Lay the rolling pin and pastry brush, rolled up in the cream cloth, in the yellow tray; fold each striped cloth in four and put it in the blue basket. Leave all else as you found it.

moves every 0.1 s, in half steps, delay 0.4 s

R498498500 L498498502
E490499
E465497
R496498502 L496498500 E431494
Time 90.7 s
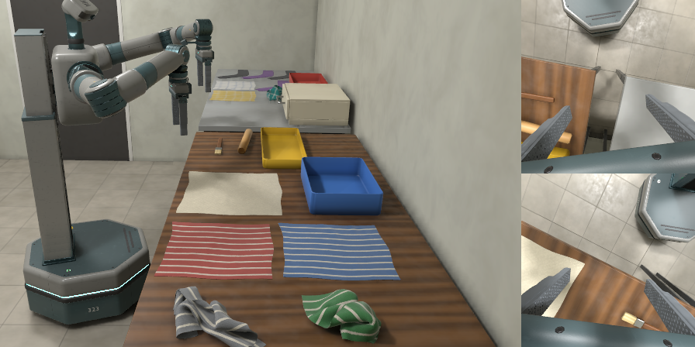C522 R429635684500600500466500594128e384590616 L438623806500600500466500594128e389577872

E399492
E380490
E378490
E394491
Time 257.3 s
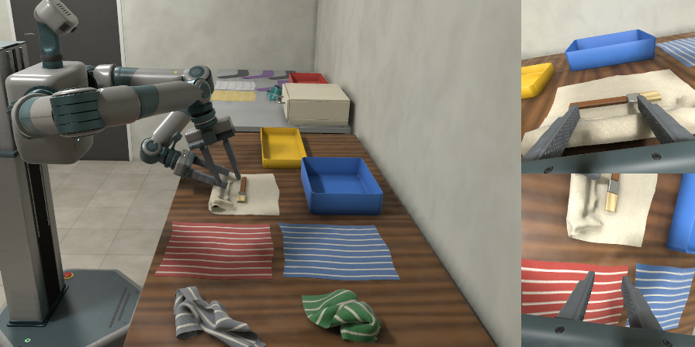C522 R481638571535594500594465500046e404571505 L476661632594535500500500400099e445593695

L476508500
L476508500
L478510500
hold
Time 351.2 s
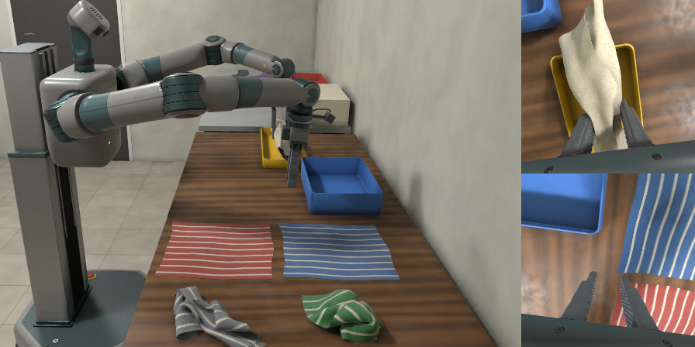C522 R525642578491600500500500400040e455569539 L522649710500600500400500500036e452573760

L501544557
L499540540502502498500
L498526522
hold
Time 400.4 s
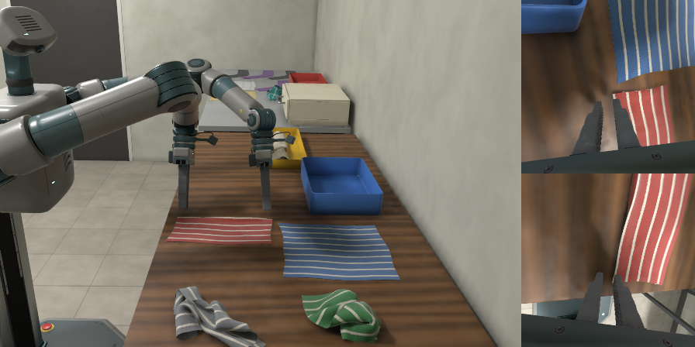C522 R446664580500593463500463407018e448562530 L509665580509592463500463407018e447581666

R509454445529472506500e506472365 L493460511502528491500
R510458443528468504500 L491462511502532491500
R511470445524466503500 L484472511503534491500
R513478446521462502500 L481480508503536489500
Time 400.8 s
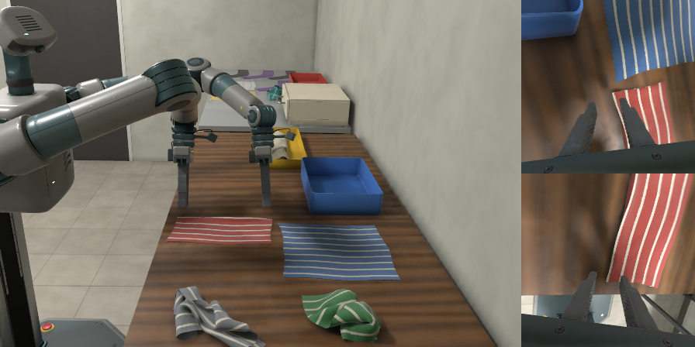C522 R446660576501596472508472404040e449558518 L508660582508592463491463407040e446580668

R513486446520460503500 L478486504503538489500
R513490446519460501500 L476490505501538489500
R513492446519460501500 L476490503501538489500
R514492444518460499500 L476492503501538489500
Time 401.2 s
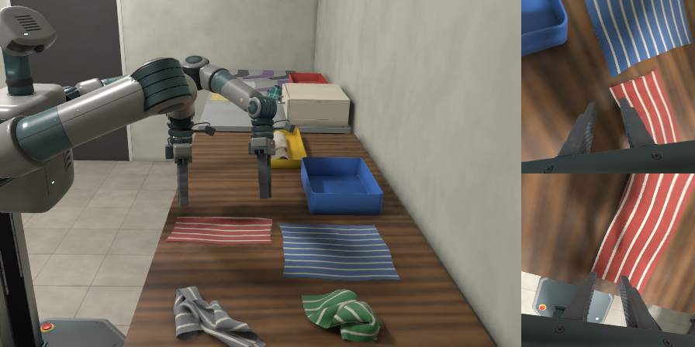C522 R449654567503599487527487405040e449556497 L507655583506592462472465410040e445579670

R515492445518460499500 L476492503500538487500e498504507
R515492445518460499500 L476492503500538487500
R513492446519460501500 L476492503502538487500
R513492446518460499500 L476492503503538489500
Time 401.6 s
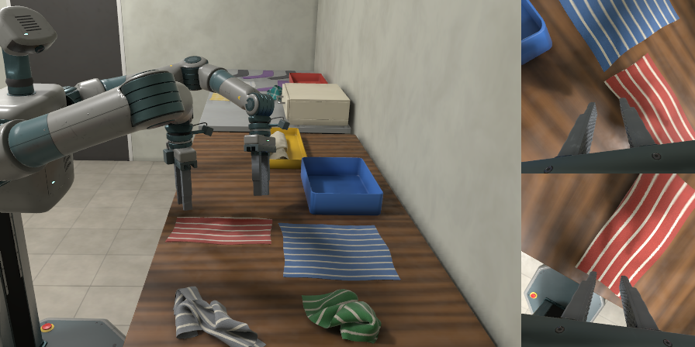C522 R451653558504600499549497413040e447559478 L503654584504592462451468419040e444580673

R516494447516460499500 L476492503503538489500
R519494451516460497500 L473492500501538489500
R523496460516460497500e469538426 L469494495500540487500
R528498467515460495500 L466498489502540487500
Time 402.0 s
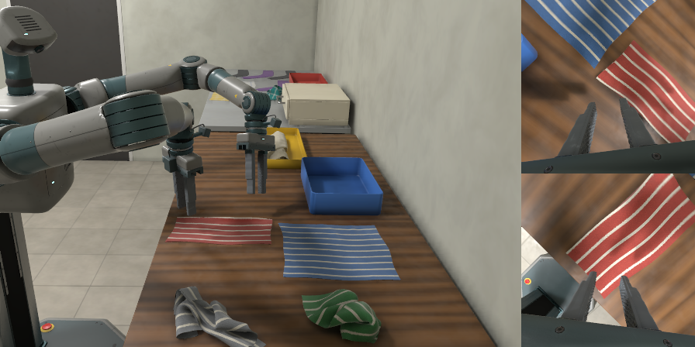C522 R454652549503599511568506426040e443565460 L500653585502593462432474431040e443580675

R535502477512458492500 L461500482502540487500
R539506484512458490500 L458502477504540486500
R543508491511458488500 L457504473502540485500
R544508493511458488500 L454504470502540485500
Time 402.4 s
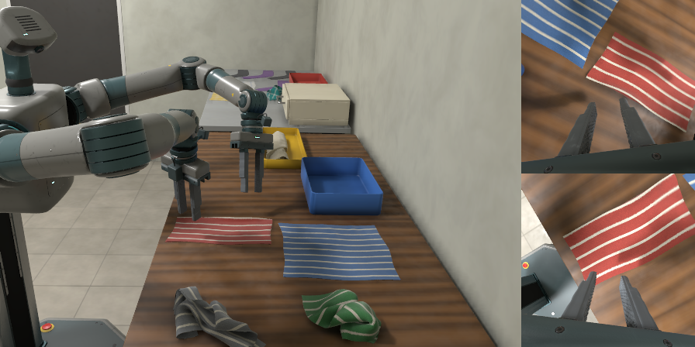C522 R457651542502598521583510445040e437571446 L495652584500593463417479448040e442581676

R544508495511458488500 L454506470502540485500
R545510497509460487500 L453506468502540485500e507498488
R545520503509460487500 L454518464504540484500
R544534514509462487500 L456528457502538485500
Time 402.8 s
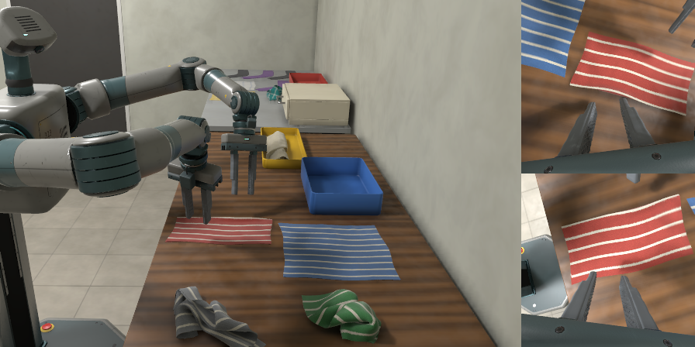C522 R464653540501596527594508467040e436578441 L488653580500593464406488468040e442582676

R535544525507468489500e520536519 L463540455501530489500
R526546530504478493500 L473544460500522494500
R514532525 L484532474
hold
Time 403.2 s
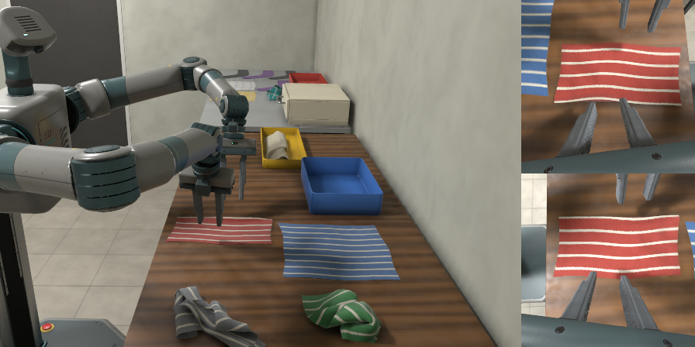C522 R472656540501595533599503490040e436584441 L481656575500594466401497490040e443581674

L495504497
hold
hold
hold
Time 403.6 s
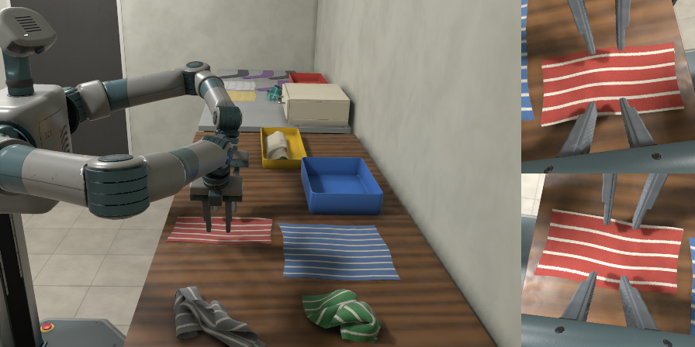C522 R476662544500594534600500500040e439587444 L478662569500594466400499500040e446585670

hold
hold
L499498502
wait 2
R498506501498498501500 L498506501502500499500
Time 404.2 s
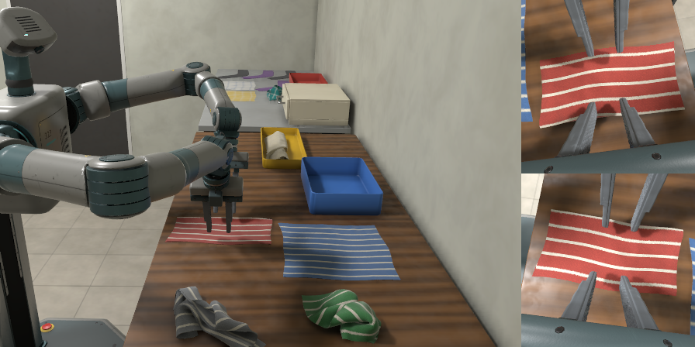C522 R476662544500594534600500499040e439587444 L478662569500594466400499500040e446585670

R499514502496498499500 L498512499506500498500
R497524505494498500500 L497524497508500498500
R498530507491500498500 L496528495510500499500
R498528507490500501500 L496528495510502499500
R497524505492500500500 L497524497
R499514502 L497516497504500499500
hold
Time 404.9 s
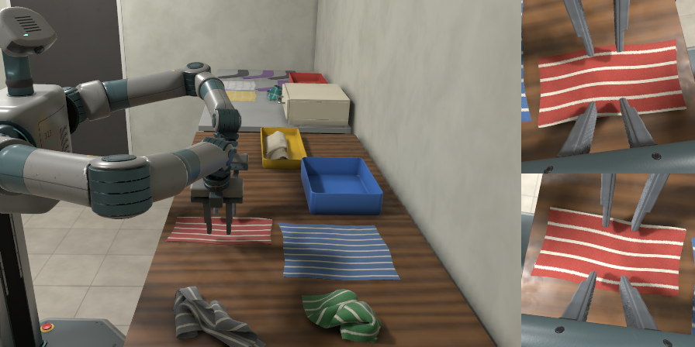C522 R476665544500595532600500500040e441588446 L478665569500595468400500500040e447585668

hold
L498498501
hold
hold
